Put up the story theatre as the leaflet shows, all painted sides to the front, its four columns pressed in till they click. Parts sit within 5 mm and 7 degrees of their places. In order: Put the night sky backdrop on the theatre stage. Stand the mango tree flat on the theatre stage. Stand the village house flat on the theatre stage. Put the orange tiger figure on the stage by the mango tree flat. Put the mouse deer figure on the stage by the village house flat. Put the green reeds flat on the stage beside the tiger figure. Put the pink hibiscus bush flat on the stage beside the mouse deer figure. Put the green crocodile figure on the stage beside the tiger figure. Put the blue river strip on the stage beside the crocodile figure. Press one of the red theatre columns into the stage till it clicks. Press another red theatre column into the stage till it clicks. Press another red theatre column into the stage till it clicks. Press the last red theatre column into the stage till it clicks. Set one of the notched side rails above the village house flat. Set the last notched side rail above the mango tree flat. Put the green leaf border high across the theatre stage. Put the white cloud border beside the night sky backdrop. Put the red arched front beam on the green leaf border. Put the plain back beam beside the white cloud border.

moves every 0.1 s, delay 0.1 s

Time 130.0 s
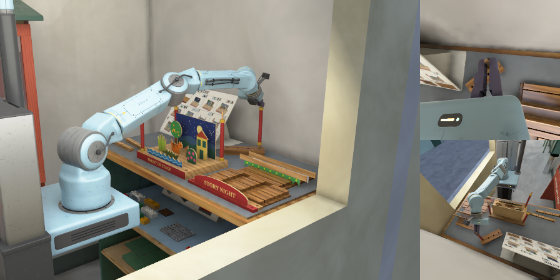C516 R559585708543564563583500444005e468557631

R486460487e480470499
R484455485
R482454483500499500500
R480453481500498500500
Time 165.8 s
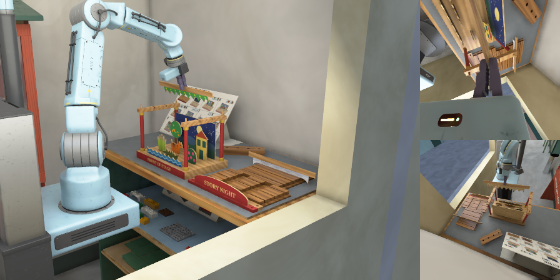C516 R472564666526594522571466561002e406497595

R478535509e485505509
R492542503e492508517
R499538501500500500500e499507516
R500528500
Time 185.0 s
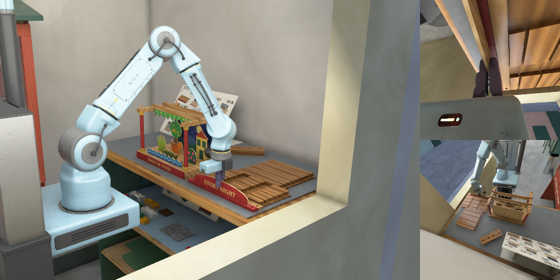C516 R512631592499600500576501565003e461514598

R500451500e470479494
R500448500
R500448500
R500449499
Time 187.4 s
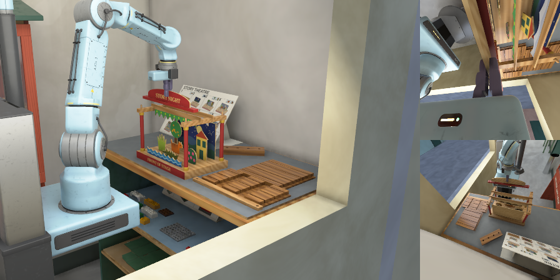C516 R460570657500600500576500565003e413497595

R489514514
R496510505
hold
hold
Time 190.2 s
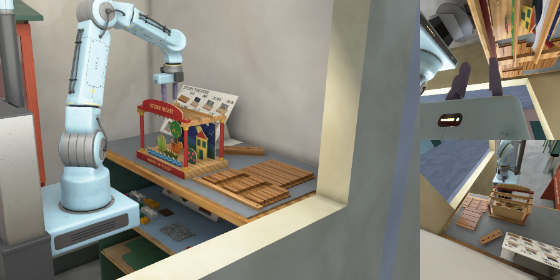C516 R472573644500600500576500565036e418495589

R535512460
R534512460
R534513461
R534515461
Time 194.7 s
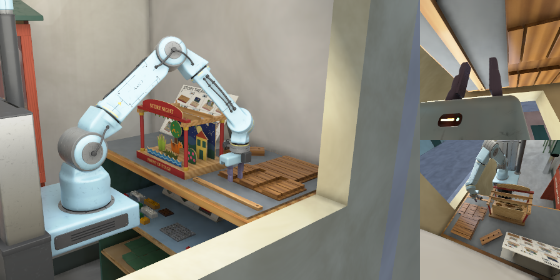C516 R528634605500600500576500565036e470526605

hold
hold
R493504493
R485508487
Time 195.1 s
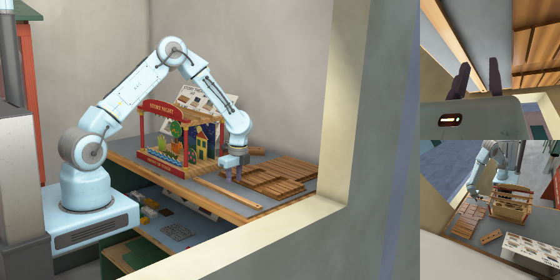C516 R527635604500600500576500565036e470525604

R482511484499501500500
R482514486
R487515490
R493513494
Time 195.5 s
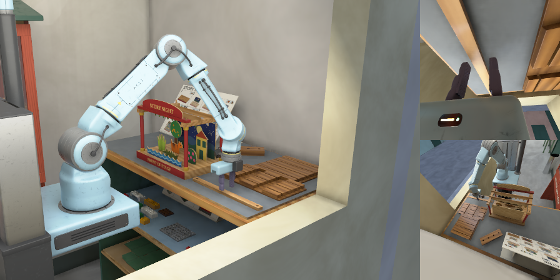C516 R519640598500600500576500565036e471524602

hold
R499502500
R500500500
R500500500500500500464
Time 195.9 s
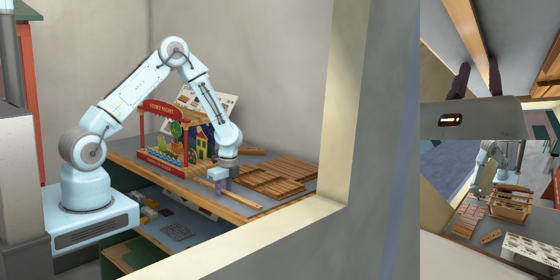C516 R518643597500600500576500565036e472525602

hold
hold
hold
hold
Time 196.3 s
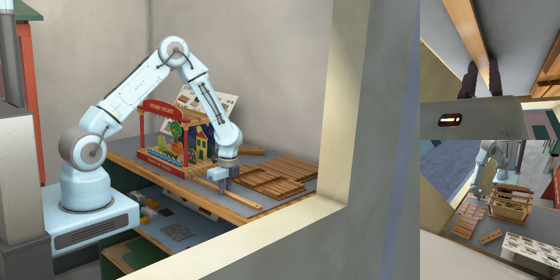C516 R518643597500600500576500565021e472525602

hold
hold
hold
R500484500
R500467500
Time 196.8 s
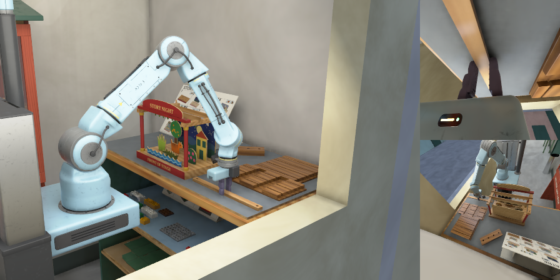C516 R518640597500600500576500565020e470524602

R499455500
R500450500
R500448500
R500448500
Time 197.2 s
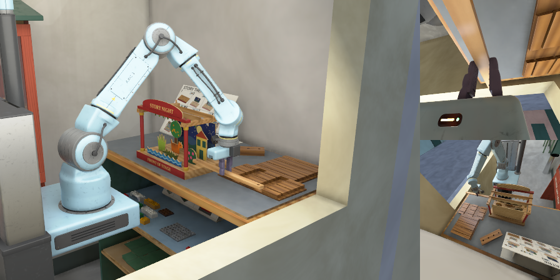C516 R518619597500600500576500565020e458513598

R500448500
R500448500
R500447502
R499448505
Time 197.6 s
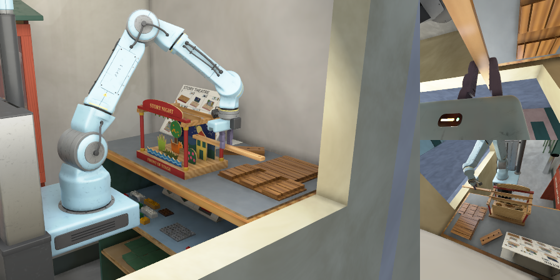C516 R518595597500600500576500565020e447504592

R497450511
R495452518
R492459527
R490466536
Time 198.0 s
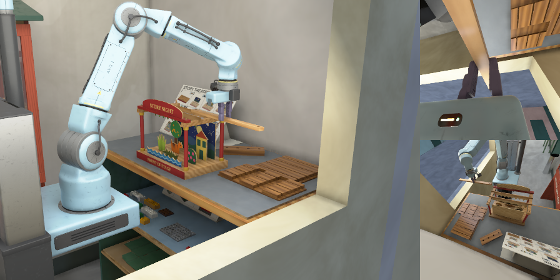C516 R516574605500600499576500565020e440500589

R488477544
R487487549e493505518
R487497550e495508523
R487503551
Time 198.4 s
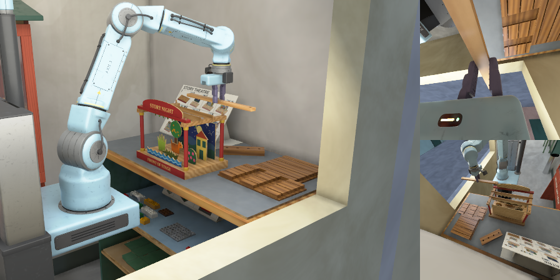C516 R510568625500600499576501565020e436501596

R486507551
R486510550
R486512550
R487512550
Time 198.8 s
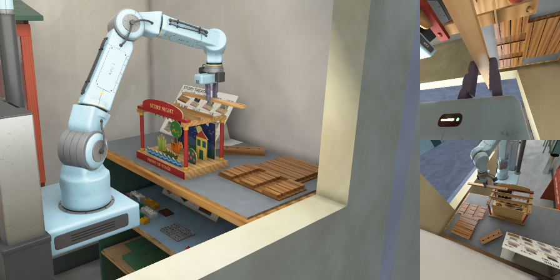C516 R504572648500600499576501565020e436507607

R486511550
R486511549
R486511549
R487511549
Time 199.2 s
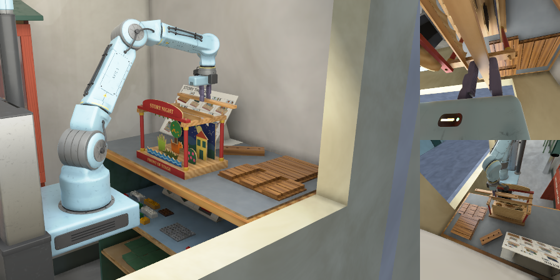C516 R498577670500600499576501565020e436516619

R487511547
R488510544
R490508536
R493506526
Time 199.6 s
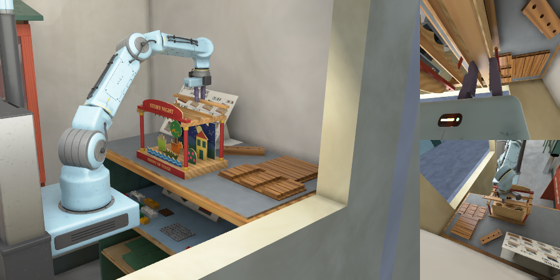C516 R493581689500600499576501565020e438527630

R496503514
hold
hold
hold
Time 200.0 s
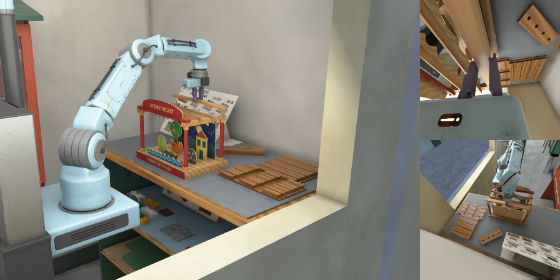C516 R492582693500600499576500565020e438530632

R501504500
R501508500
R500509500501500499500
R499508500
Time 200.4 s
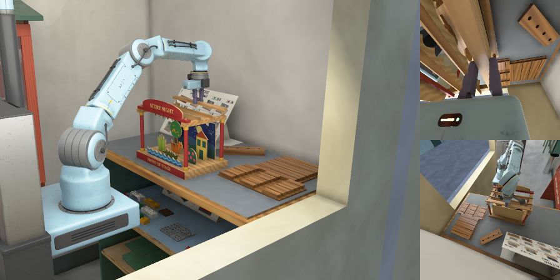C516 R492585693501600500576500565020e438530632

R500510500500500500500
R501513500
R501511499
R500503499
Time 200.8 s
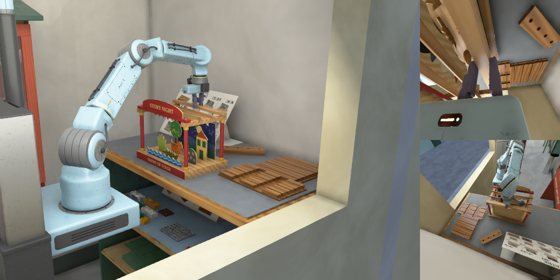C516 R492589693501600500576500565020e437530633

hold
hold
R501500499500500500510
R501500499500500500509
hold
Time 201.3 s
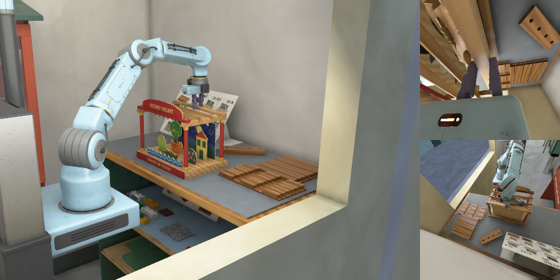C516 R492589693501600500576500565030e438530632

hold
R500497501
R500491501
R501483501500500500540
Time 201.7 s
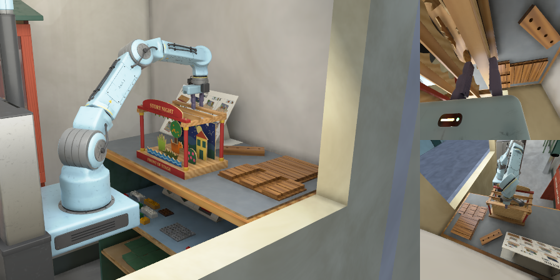C516 R492587693501600500576500565030e438530632

R501474500500500500540
R498467496500500500540
R494462491500500500532
R489464482
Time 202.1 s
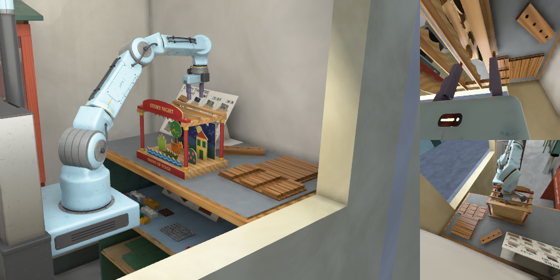C516 R491574691501600500576500565066e438527629

R484470473
R480477468
R480481468
R483484472
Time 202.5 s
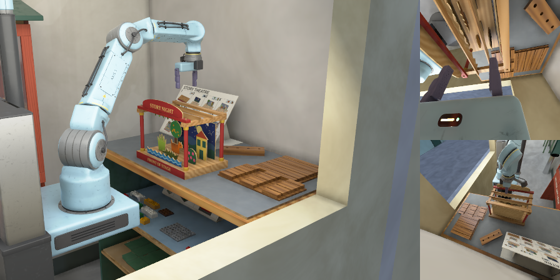C516 R484563678501600500576499565071e428513618

R487487478
R491492486
R496497494
hold
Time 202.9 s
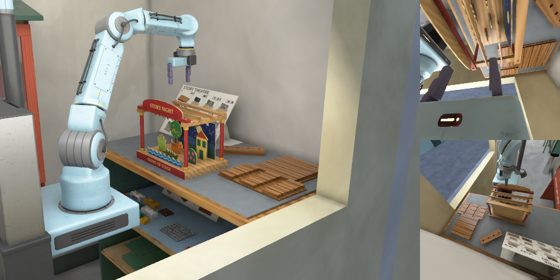C516 R479558671501600500576499565071e424507611

hold
hold
hold
hold
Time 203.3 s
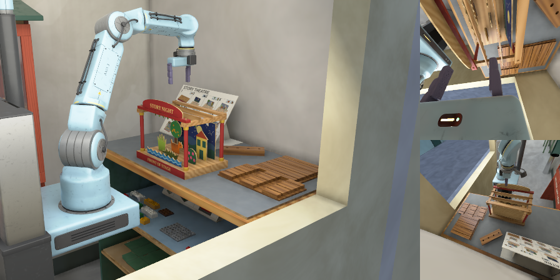C516 R480559672501600500576500565071e424507611

hold
hold
hold
hold
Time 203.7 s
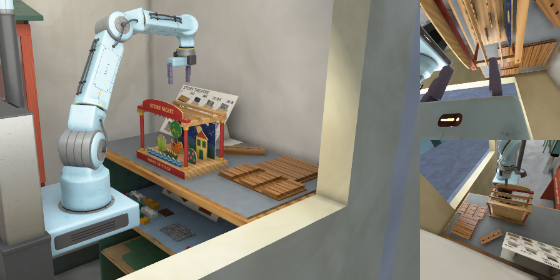C516 R480559672501600500576500565071e424507611

done
